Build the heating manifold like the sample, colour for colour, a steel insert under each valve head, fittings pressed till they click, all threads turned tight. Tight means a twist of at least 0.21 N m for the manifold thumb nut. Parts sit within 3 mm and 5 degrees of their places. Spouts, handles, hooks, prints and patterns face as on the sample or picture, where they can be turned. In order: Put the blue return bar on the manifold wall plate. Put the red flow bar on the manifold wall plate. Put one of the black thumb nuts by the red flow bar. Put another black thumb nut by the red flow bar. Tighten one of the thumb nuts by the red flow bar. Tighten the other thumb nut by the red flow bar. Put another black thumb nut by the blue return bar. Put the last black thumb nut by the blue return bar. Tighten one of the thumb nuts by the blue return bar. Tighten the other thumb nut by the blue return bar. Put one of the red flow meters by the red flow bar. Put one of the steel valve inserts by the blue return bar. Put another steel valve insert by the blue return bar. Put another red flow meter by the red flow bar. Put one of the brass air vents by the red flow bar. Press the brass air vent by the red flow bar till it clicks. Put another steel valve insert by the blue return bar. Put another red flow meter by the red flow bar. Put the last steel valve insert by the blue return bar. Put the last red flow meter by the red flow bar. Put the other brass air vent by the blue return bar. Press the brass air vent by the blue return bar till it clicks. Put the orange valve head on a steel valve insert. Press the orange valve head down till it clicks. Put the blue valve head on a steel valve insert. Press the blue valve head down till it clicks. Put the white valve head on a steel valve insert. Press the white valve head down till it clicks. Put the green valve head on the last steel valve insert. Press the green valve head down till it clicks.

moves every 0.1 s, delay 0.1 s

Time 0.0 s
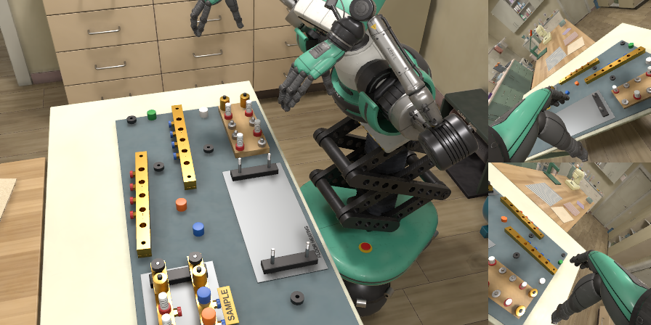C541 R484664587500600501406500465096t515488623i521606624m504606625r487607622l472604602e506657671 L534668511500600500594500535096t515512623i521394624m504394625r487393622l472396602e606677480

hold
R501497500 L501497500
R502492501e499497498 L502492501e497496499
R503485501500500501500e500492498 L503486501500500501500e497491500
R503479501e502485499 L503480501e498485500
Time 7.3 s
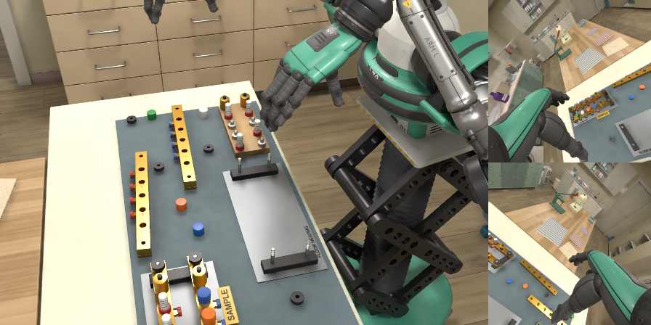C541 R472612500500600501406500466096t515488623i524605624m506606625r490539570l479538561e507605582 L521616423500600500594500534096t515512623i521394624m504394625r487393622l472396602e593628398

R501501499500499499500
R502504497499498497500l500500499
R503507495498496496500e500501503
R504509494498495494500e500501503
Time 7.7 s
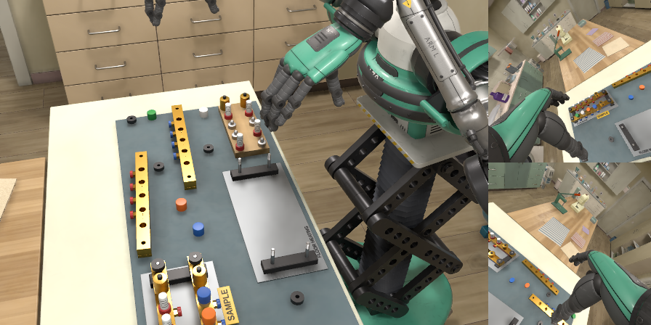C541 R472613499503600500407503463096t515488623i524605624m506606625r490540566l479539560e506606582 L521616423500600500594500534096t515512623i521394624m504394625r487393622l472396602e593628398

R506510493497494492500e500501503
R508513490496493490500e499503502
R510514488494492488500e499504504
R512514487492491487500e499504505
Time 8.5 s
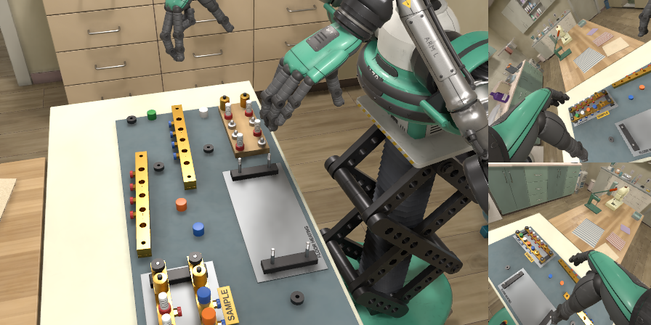C541 R482622489535593487422522442096t515488623i524605624m506606625r490540566l479539560e506608585 L521615423500600500594500534096t515512623i521394624m504394625r487393622l472396602e593628398

R518499479482494480500e499506506
R517494477480495479500e499504504
R516488476478497478500e500502505
R513482475476500477500e500502505
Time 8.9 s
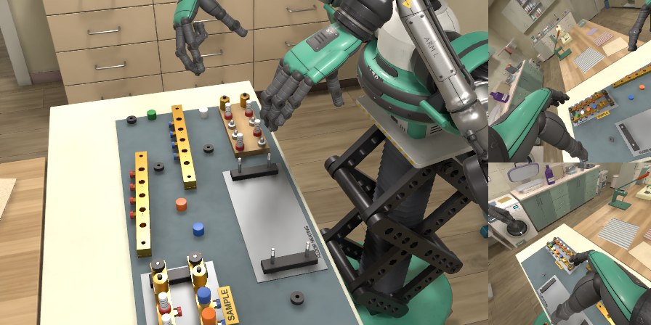C541 R491620478564569467436525428096t515488623i524605624m506606625r490540566l479539560e505610587 L521615423500600500594500534096t515512623i521394624m504394625r487393622l472396602e593628398

R509477475476504476500e500502504
R503473475476507474500e501500503
R495471475476511474500e501499502
R485472477477515473500e501498501
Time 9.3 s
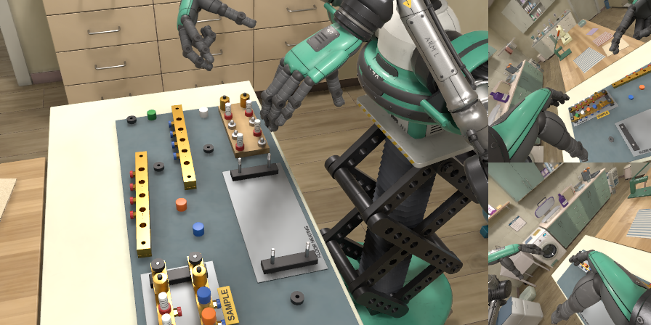C541 R494610468577535447438523425096t515488623i524605624m506606625r490540566l479539560e505610588 L521616423500600500594500534096t515512623i521394624m504394625r487393622l472396602e593628398

R475475480479519472500e501498501
R465481484482522471500e501498500
R457489488486526470500e501498500
R451501491490529470500e501496497
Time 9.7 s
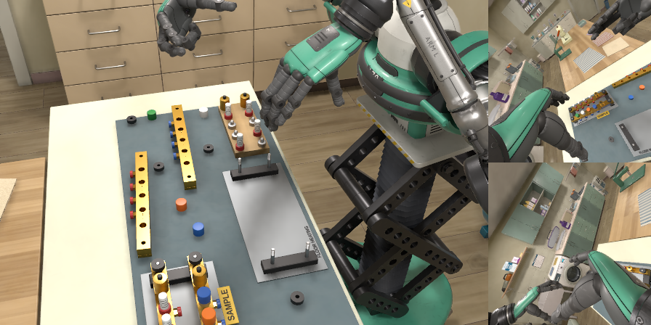C541 R479598459560484422428531438096t515488623i524605624m506606625r490540566l479539560e506609588 L521616423500600500594500534096t515512623i521394624m504394625r487393622l472396602e593628398

R451513493495531470500e503492496
R454526495500532470500
R460538499505534470500e504487489
R465548506509535471500e506484487
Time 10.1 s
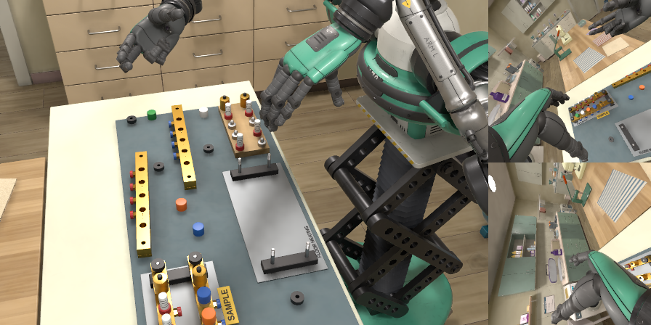C541 R458607457510467406426561471096t515488623i524605624m506606625r490540566l479539560e507605585 L521616423500600500594500534096t515512623i521394624m504394625r487393622l472396602e593628398

R467557516514536473500e506484485
R465559529516537474500e504488483
R463562542517539474500e502493485
R462565556517540472500
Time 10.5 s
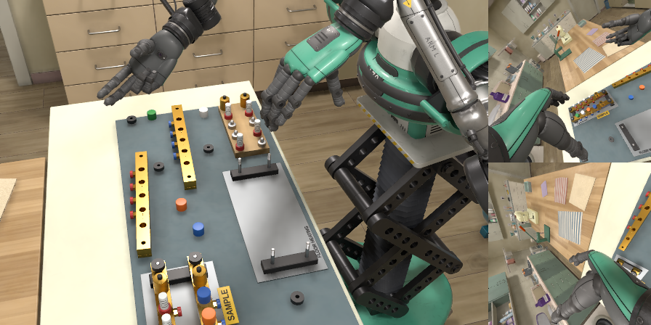C541 R441631467454493412452586518096t515488623i524605624m506606625r490540566l479539560e509601580 L522616423500600500594500534096t515512623i521394624m504394625r487393622l472396602e593628398

R464567568516540471500
R472568576516540468500
R483568579515538466500
R497564577514535464500e490520495
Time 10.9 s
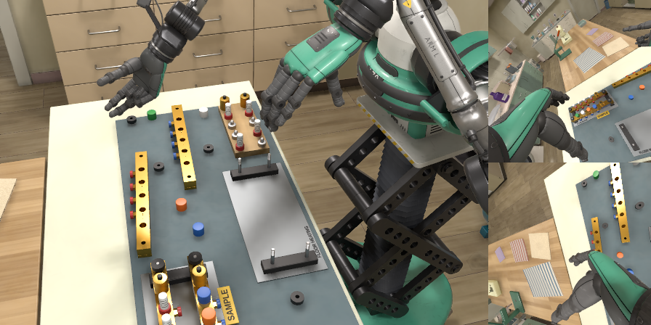C541 R429657494423531445502588548096t515488623i524605624m506606625r490540566l479539560e507604577 L521616423500600500594500534096t515512623i521394624m504394625r487393622l472396602e593628398

R509559572512532463500e491520496
R519550563510529464500e492521498
R525542553508525465500e493521498
R529533544506521467500e492522499
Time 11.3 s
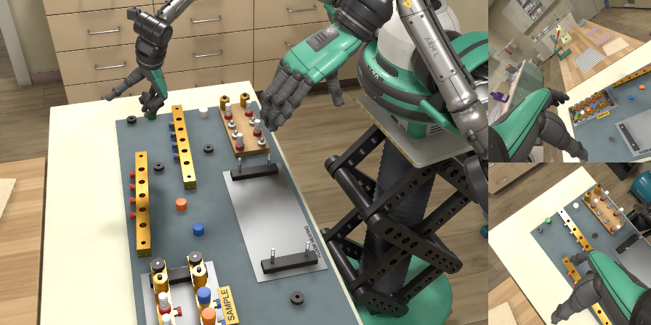C541 R435683525439578488567559545096t515488623i524605624m506606625r490540566l479539560e503614577 L521616423500600500594500534096t515512623i521394624m504394625r487393622l472396602e593628398

R529525536504518469500e495520500
R528518528502515472500e495517499
R526513522501512474500e496518499
R522507517500509478500e497514500
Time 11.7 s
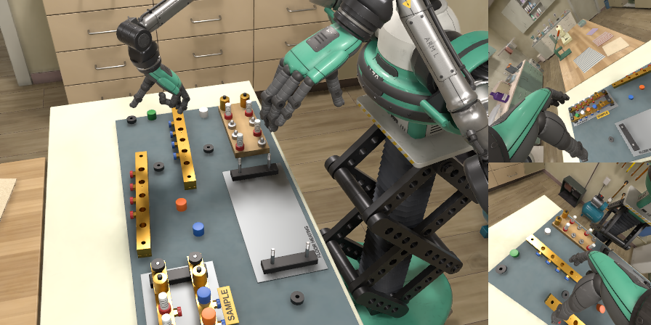C541 R448692538473596500592525529096t515488623i524605624m506606625r490540566l479539560e501621577 L521616423500600500594500534096t515512623i521394624m504394625r487393622l472396602e593628398

R519504513500508481500e498513500
R515502510499506485500e498510500
R511501507499505488500e499509500
R507500505499503492500e499506500
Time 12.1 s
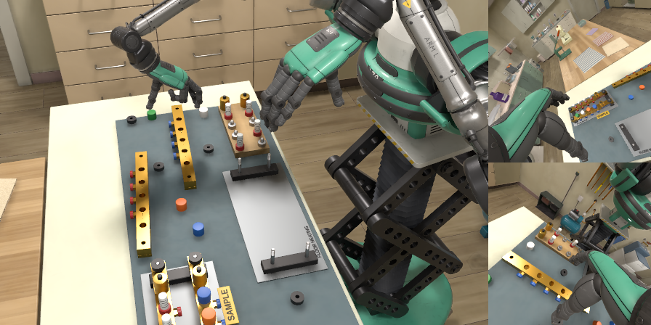C541 R455693542496600500598504520096t515488623i524605624m506606625r490540566l479539560e500625577 L521616423500600500594500534096t515512623i521394624m504394625r487393622l472396602e593628398

R505500503500502495500e499504499
hold
hold
hold
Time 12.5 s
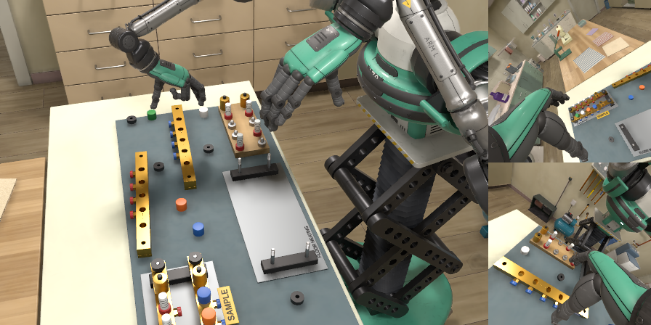C541 R457694543500600500598500519096t515488623i524605624m506606625r490540566l479539560e499626577 L521616423500600500594500534096t515512623i521394624m504394625r487393622l472396602e593628398

R500507500t500505501i500492501m500495500
R500516500t500510501i500486501m500489500e498513501
R501530500t500511501i500486501m500488500e497520499
R500540501t500513500i500495500m500488500e498526498
R500543501t500505500i500496500m500495500e498528495
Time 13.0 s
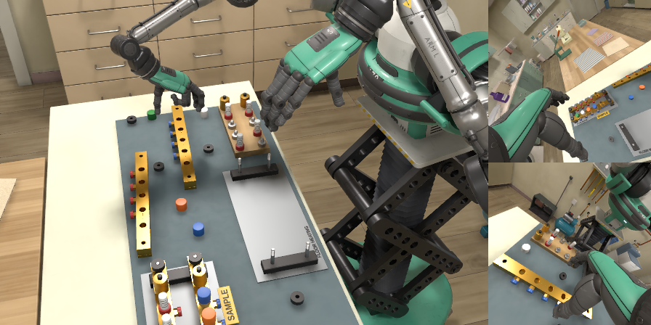C541 R457702543500600500598500519080t515498624i524591626m506595625r490540566l479539560e499633577 L521616423500600500594500534096t515512623i521394624m504394625r487393622l472396602e593628398

R501540500t500505500m500495500
R501529499t500505500
R500519500t500515500i499495500m500494499r500501498l500501498
R500509500t500503500i500499500m500499500r500501500l501500500
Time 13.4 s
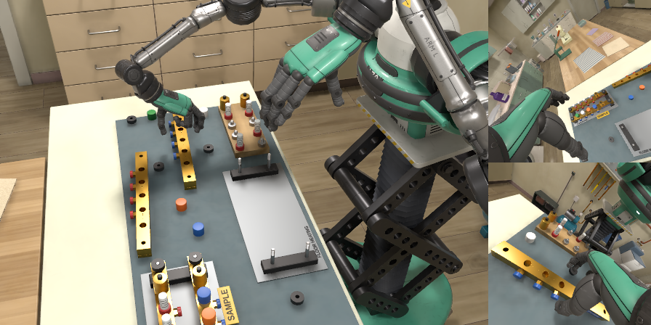C541 R457716543500600500598500519070t515505624i524589626m506589625r490540566l479539560e499640575 L521616423500600500594500534096t515512623i521394624m504394625r487393622l472396602e593628398

Rt500497500
Rr500500501l500500501
hold
hold
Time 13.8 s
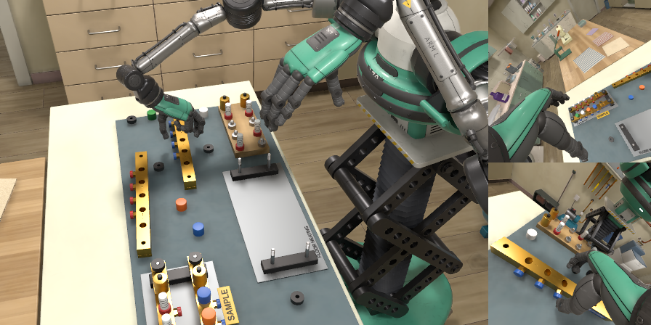C541 R457718543500600500598500519067t515506624i524588626m506588625r490541566l479539560e499642574 L521616423500600500594500534096t515512623i521394624m504394625r487393622l472396602e593628398

R499504500t500503500i500499500m500499500
R497508499500499500500t500508500i500497500m500496500r500500498l501500499
R497512499t500503500i500499500m500499500r500499500l501500500
R498513499t500498500
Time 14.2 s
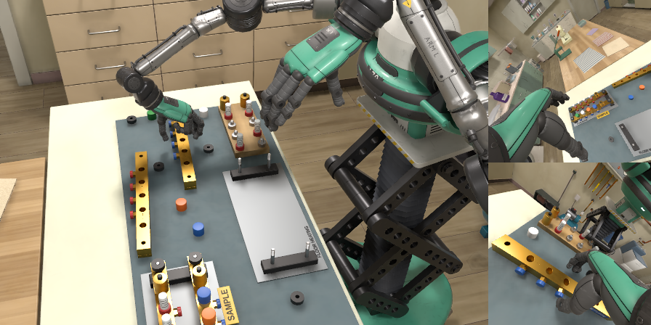C541 R456721543500600500598500520060t515511624i524586626m506586625r490540565l479539559e499644571 L521616423500600500594500534096t515512623i521394624m504394625r487393622l472396602e593628398

R500513500t500496500m500501500r500500501
R500510500t500502500i500498500m500497500
R500507500t500505500i500496500m500495500
Ri500496500m500495500
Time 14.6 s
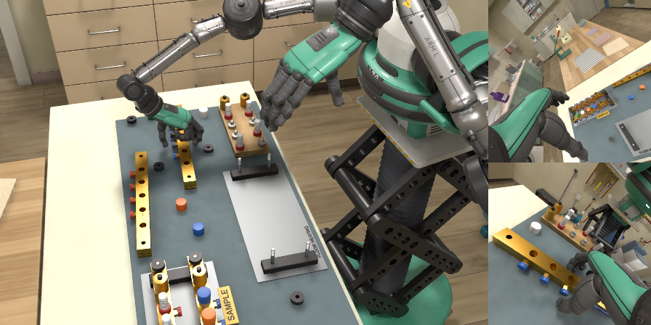C541 R456725543500600500598500520059t515510624i524584626m506584625r490540566l479539560e499648569 L521616423500600500594500534096t515512623i521394624m504394625r487393622l472396602e593628398

R500501500t500504500i500495500m500495500
Rt500504500i500495500m500495500
Rt500504500i500495500m500495500
Rt500504500i500495500m500495500
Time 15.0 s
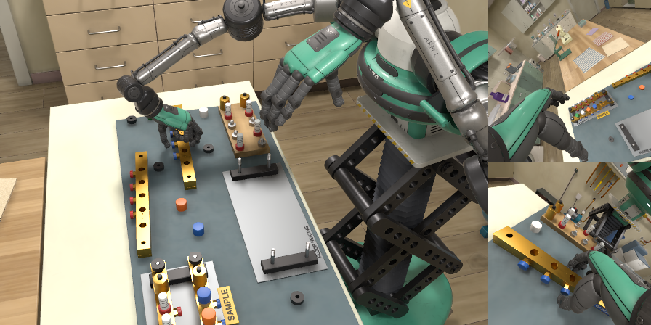C541 R456725543500600500598500520048t515515624i524578626m506578625r490540566l479539560e499648569 L521616423500600500594500534096t515512623i521394624m504394625r487393622l472396602e593628398

Rt500504500i500495500m500495500
Rt500504500i500495500m500495500
Rt500504500i500499500m501500500
Rt500511498i499494499m500495498r500500499l500500499
Rt502524494i499488497m500489496r500500497l500500497
R500496500t503534489i498482495m499483494
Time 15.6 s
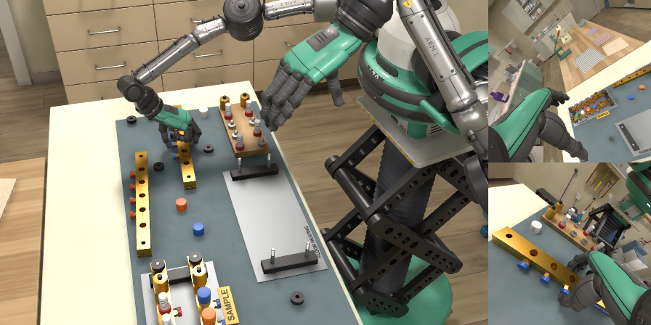C541 R456725543500600500598500520042t515518625i524575626m506575625r490540566l479539559e499648569 L521616423500600500594500534096t515512623i521394624m504394625r487393622l472396602e593628398

R501489500r500500497
R502478498t503534489i498481495m499482494r500500497l501501498
R505464495t503533489l501501498e497474513
R508458492500504500500r500500497l501501498e498472515
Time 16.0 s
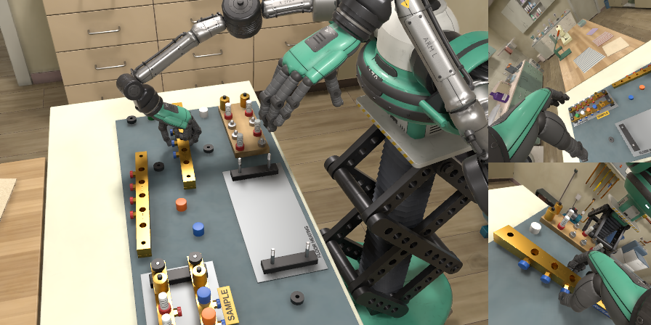C541 R456721542500600500598500520039t515520624i523574625m506574625r490540562l479540556e499643572 L521616423500600500594500534096t515512623i521394624m504394625r487393622l472396602e593628398

R512464491500511500500r500500497l500500498e499477518
R514475489500517500500e500484519
R515483487500520500500r500501497l500500498e501488519
R516486486500521500500e501490519
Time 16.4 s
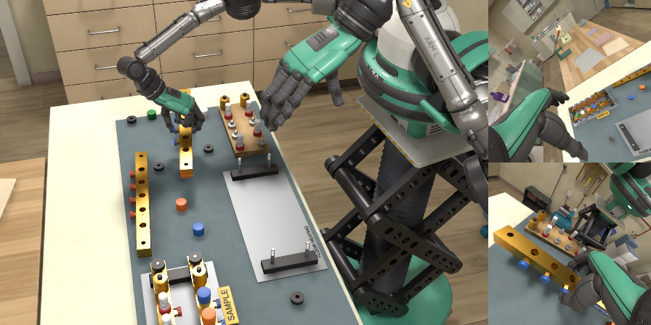C541 R460710539499600500600501507039t515520624i523574625m506574625r490540559l479540554e499636578 L521615423500600500594500534096t515512623i521394624m504394625r487393622l472396602e593628398

R517488485499521500500e502490520
R518491485499521500500r500501499l500501499
R518493485499520500500e503500521
R517494486500520500500e505504523
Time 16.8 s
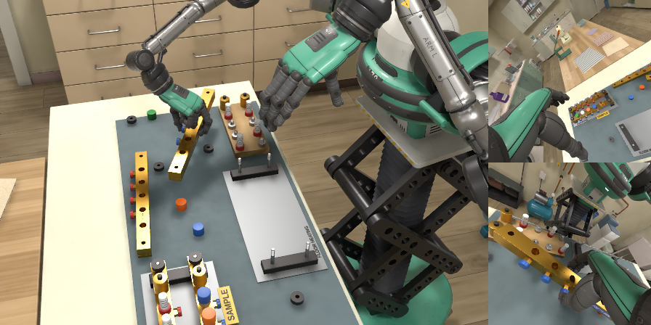C541 R467707532499600500597501474039t515520624i523574625m506574625r490541557l479541552e500633588 L521616423500600500594500534096t515512623i521394624m504394625r487393622l472396602e593628398

R517495487500520500500r499501499l500501499e505501521
R516496487499521500500e505496519
R516495486499521500500
R516495486499521500500
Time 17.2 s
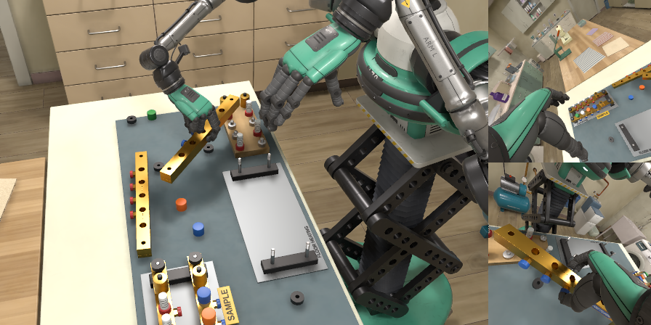C541 R473706527500600500585501448039t516520624i523574625m506574625r490542556l478542551e502633596 L521616423500600500594500534096t515512623i521394624m504394625r487393622l472396602e593628398

R516495486500520500500
R516496487500520500500
R516496488499520500500
R515495488499520500500e507492514
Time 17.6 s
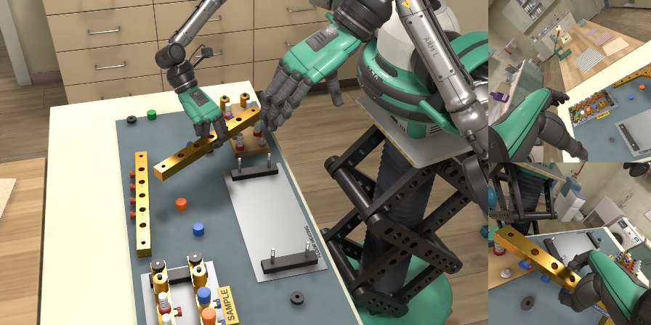C541 R480706521500600501567501426039t516520624i523574625m506574625r490542556l478542551e505632603 L521616423500600500594500534096t515512623i521394624m504394625r487393622l472396602e593628398

R515495487499521500500
R515495487500521500500
R515496487500520500500
R514495487500520501500
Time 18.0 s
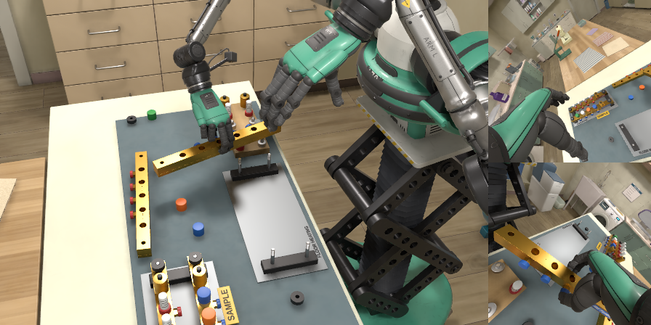C541 R485705516500600501543500410039t516520624i523574625m506574625r490542556l478542551e507628607 L521616423500600500594500534096t515512623i521394624m504394625r487393622l472396602e593628398

R515496488500520501500
R515495488499521500500e505493506
R515496488499521500500t501533489i499482496r500501500e504499506
R514495487500521500500e502499503
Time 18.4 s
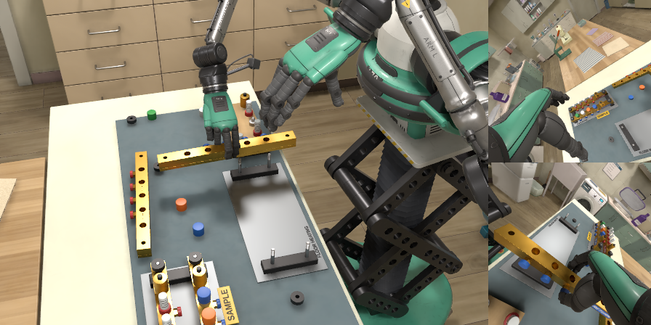C541 R491705511500600500517500401039t516520624i523574625m506574625r490542556l478542551e509626609 L521616423500600500594500534096t515512623i521394624m504394625r487393622l472396602e593628398

R515496487500521500500e501499501
R514495487500521501500e500498498
R514495487500521501500e496495493
R514495487500521501500
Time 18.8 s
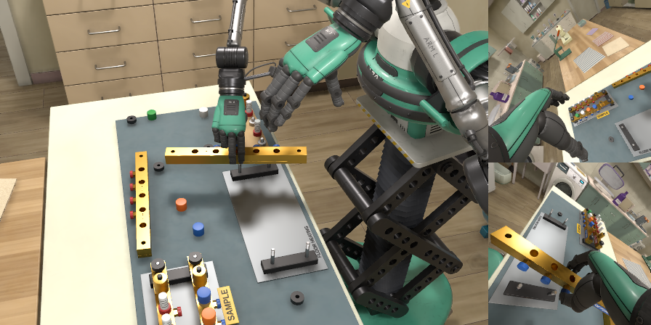C541 R496705507500600501492501400039t514520624i524574625m506574625r490543556l478542551e509626608 L521616423500600500594500534096t515512623i521394624m504394625r487393622l472396602e593628398

R515496487499521500500
R515495487499521500500
R515495486499521501500
R515495486499521501500t504533489
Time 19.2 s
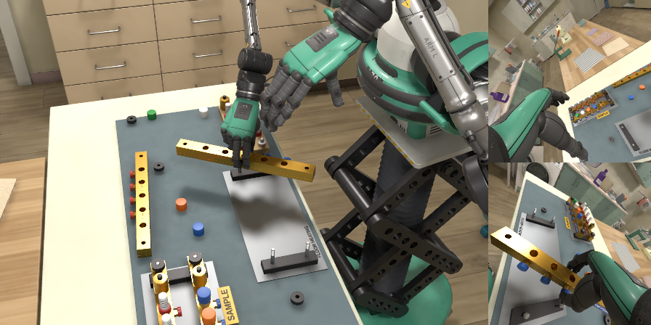C541 R503704501501600500461501408039t514520624i524574625m506574625r490543556l478542551e505626602 L521616423500600500594500534096t515512623i521394624m504394625r487393622l472396602e593628398

R516495486499521501500
R516495486500521500500
R517495486500521500500
R516495485500521501500
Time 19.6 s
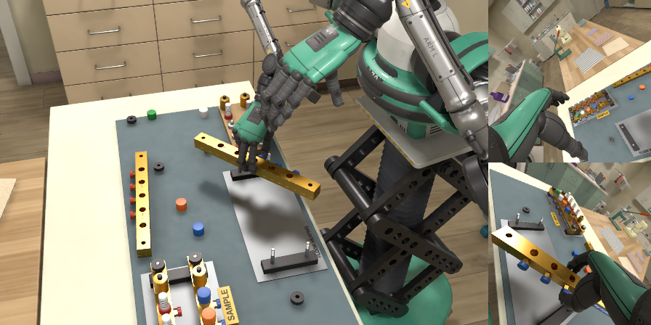C541 R509703495500600500436500423039t515520624i524574626m506574625r490543556l478542551e501629591 L521616423500600500594500534096t515512623i521394624m504394625r487393622l472396602e593628398

R517496485499521501500e493502459
R517496485499521500500e496502456
R518496485500520500500e498503455
R519496484500520500500e500506454
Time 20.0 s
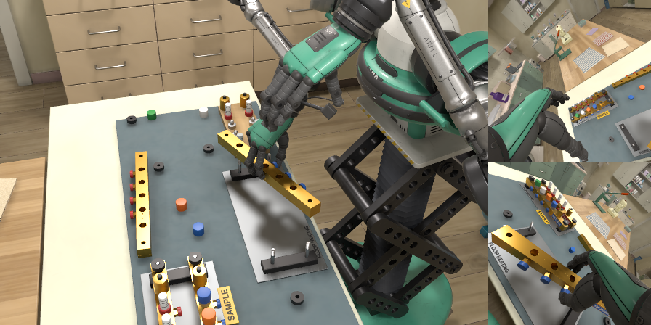C541 R516703489500600500417500445039t515520624i524574626m506574625r490543556l478542551e499630574 L521616423500600500594500534096t515512623i521394624m504394625r487393622l472396602e593628398

R520498484500520500500e502508455
R518498485500519501500e505508457
R516499486500516501500e506508463
R513502490500511500500e507508471
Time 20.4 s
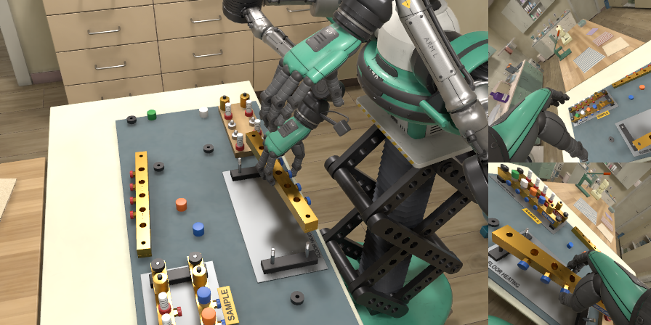C541 R522703483500600500406500466039t515520624i524574626m506574625r490543556l478542551e500633561 L521616423500600500594500534096t515512623i521394624m504394625r487393622l472396602e593628398

R508507493e505507482
R504507497500501500500e502505492
Re501502497
hold
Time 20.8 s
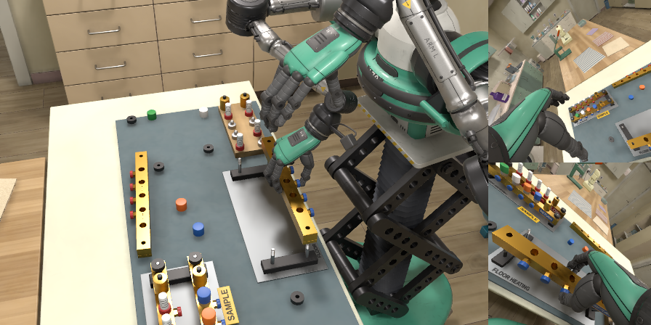C541 R526707480500600500403500476039t515520624i524574626m506574625r490543556l478542551e501636553 L521616423500600500594500534096t515512623i521394624m504394625r487393622l472396602e593628398

hold
hold
R501499500501500502500
R502501499502500503500
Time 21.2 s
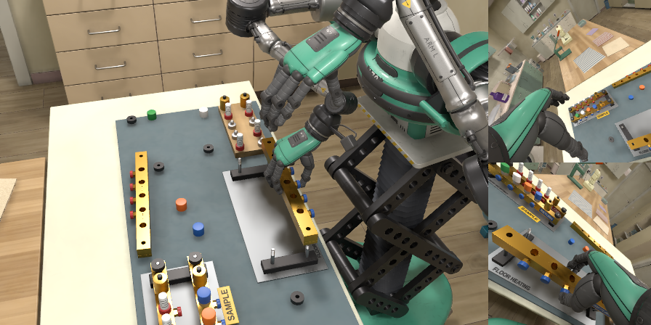C541 R526707480500600500403500476039t515520624i524574626m506574625r490543556l478542551e501636553 L521616423500600500594500534096t515512623i521394624m504394625r487393622l472396602e593628398

R502503499
R501503499
R499502500
R499501500
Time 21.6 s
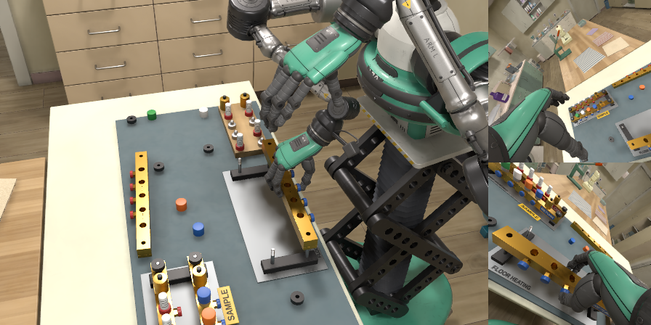C541 R526709480498600502403498476039t515520624i524574626m506574625r490543556l478542551e502637550 L521616423500600500594500534096t515512623i521394624m504394625r487393622l472396602e593628398

R501500501
R503500501
R502500501
R500500500
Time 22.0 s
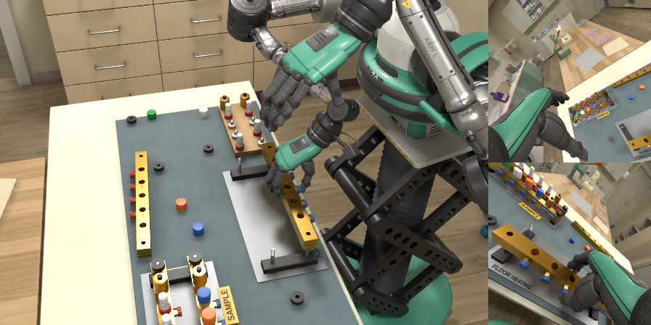C541 R526711480498600502403498476039t515520624i524574626m506574625r490543556l478542551e502638550 L521616423500600500594500534096t515512623i521394624m504394625r487393622l472396602e593628398

R499500500
R500500500
hold
Rt504534489i497482495
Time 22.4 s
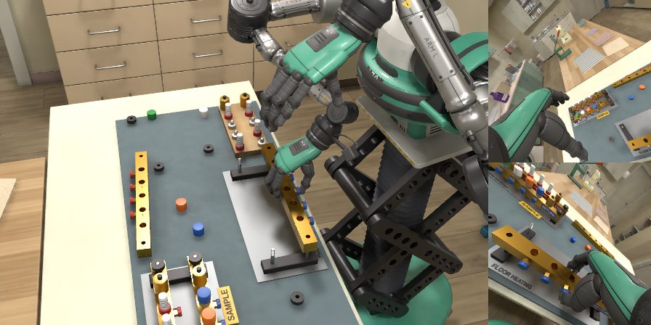C541 R526712480498600502403499476039t515520624i524574626m506574625r490543556l478542551e502639550 L521616423500600500594500534096t515512623i521394624m504394625r487393622l472396602e593628398

R501496500
hold
hold
hold
R500502500
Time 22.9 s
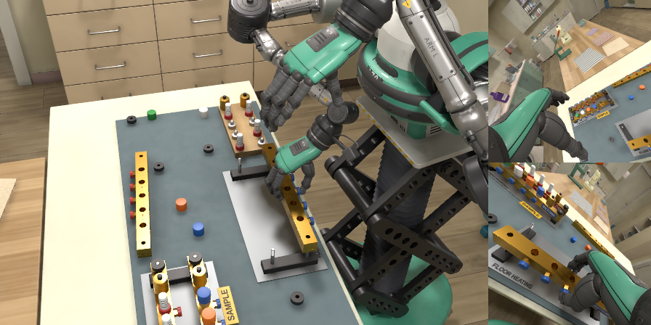C541 R526712480498600502403499476039t515520624i523574625m506574625r490543556l478542551e502639550 L521616423500600500594500534096t515512623i521394624m504394625r487393622l472396602e593628398

R500507500
R500512500e502505496
R500513501e502505496
R500513501e502506497
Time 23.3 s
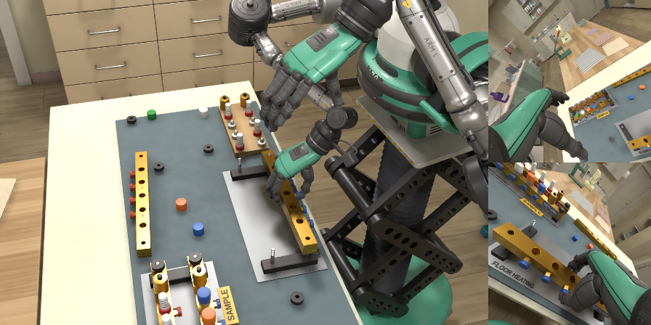C541 R526717480498600502403498476039t515520624i523573625m506574625r490543556l478542551e502641549 L521616423500600500594500534096t515512623i521394624m504394625r487393622l472396602e593628398

R501511501e502507497
R500505501e501503498
R500500500e501500498
Re500499500
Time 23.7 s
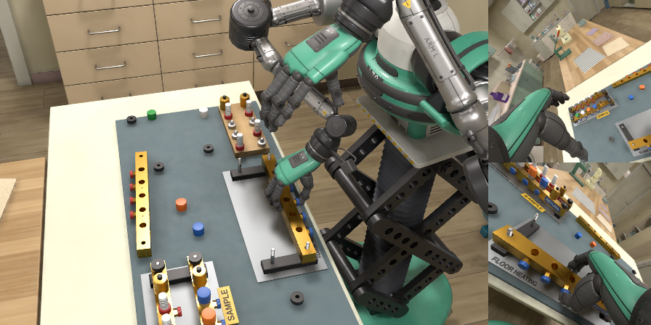C541 R526721480498600502403498476039t515520624i523573625m506574625r490543556l478542551e503643548 L521616423500600500594500534096t515512623i521394624m504394625r487393622l472396602e593628398

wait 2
R500500500t502518496i499491498m500491497
Rt500499500i500499500m500499500
R501499501i500501500m500501500
R501498501t500499500i500502500m500502500
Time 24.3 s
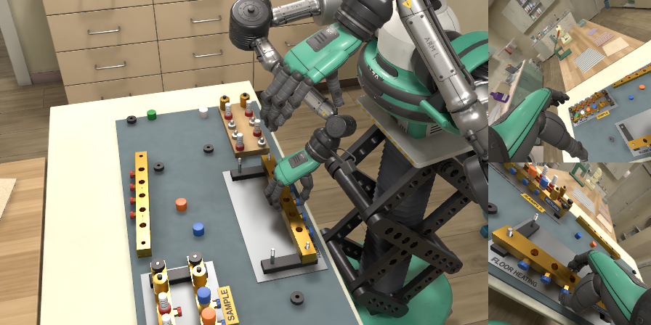C541 R526721480498600502403498476042t515518624i523574625m506574626r490543556l478542551e503643549 L521616423500600500594500534096t515512623i521394624m504394625r487393622l472396602e593628398

R501494501t500499500i500502500m500502500
R500489500t500498500i500502500m500502500
R500486500t500492500i500507500m500507500r500499502l501498502
R500487500t500494500m500506500r500498506l500499502
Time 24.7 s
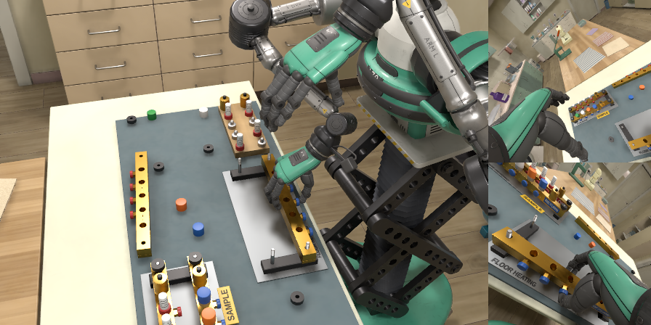C541 R526718480498600502403498476046t515516625i523577625m506577626r490543556l478542551e503641549 L521616423500600500594500534096t515512623i521394624m504394625r487393622l472396602e593628398

R500492501t500497500i500503500m500503500r500499505l500499504
Rr500499503l500499503
R500499500r500500502l501497504
Rt500501500r500500502l501498503
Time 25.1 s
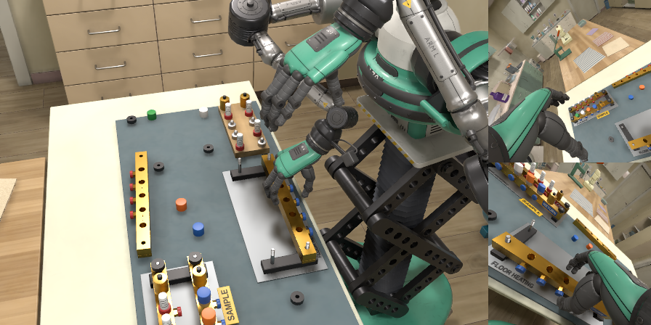C541 R526715480498600502403498476055t515511625i523582626m506582626r490541561l478540555e502641550 L521616423500600500594500534096t515512623i521394624m504394625r487393622l472396602e593628398

Rr500500502l501499504
Rt500499500i500501500m500499499
Rt500494501i499507501m500489495
Rt500486501i496516501m499474481r500500501
Rt500480499i494520499m500467463
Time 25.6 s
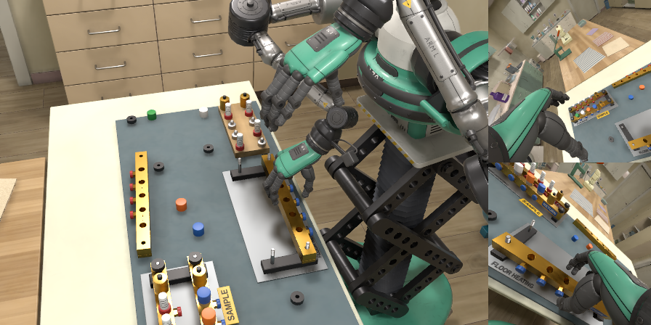C541 R526715480498600502403498476057t515508625i523586626m506575622r490541564l479539559e502641550 L521616423500600500594500534096t515512623i521394624m504394625r487393622l472396602e593628398

Rt500482498i493516497m501474460r500500502
Rm501488472
Rr500499501
Rm500499494
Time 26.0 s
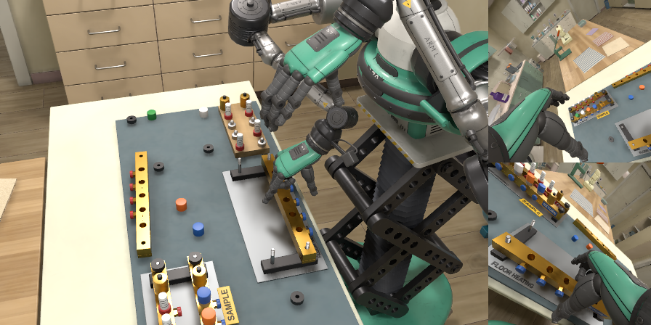C541 R526715480498600502403498476071t515489623i515605624m506543579r490541566l479539560e502641550 L521616423500600500594500534096t515512623i521394624m504394625r487393622l472396602e593628398

Rm500500496
R498498500t500510501i500495501
R492495501t500515502i500489502e498493505
R481493502t500516501i500488501m500500499e496490512
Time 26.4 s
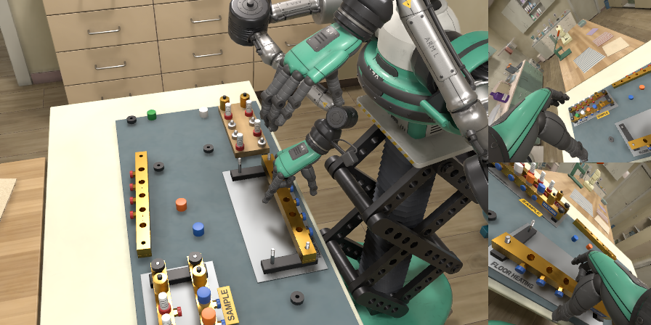C541 R525715480498600502403498476065t515493624i515602625m506543575r490540566l479539560e502640550 L521616423500600500594500534096t515512623i521394624m504394625r487393622l472396602e593628398

R468493504500501500500t500506500i500488500e494490520
R456495505t500504500i500496500e493491527
R448496506500501499500t500502500e494492529
R444497506499502500500t500502500i500499500e495493528
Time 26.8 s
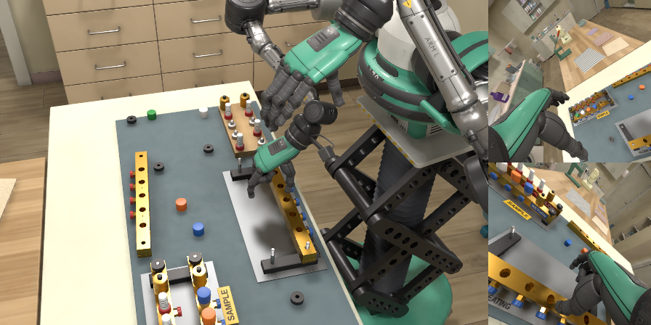C541 R509712481498600502403499477047t515505624i515591626m506543574r490540566l479539560e500636560 L521615423500600500594500534096t515512623i521394624m504394625r487393622l472396602e593628398

R444498506499502500500e496495526
R444499506500502500500e498497520
R444498506500502500500i500499500e499498516
R444499506499502500500e499500513
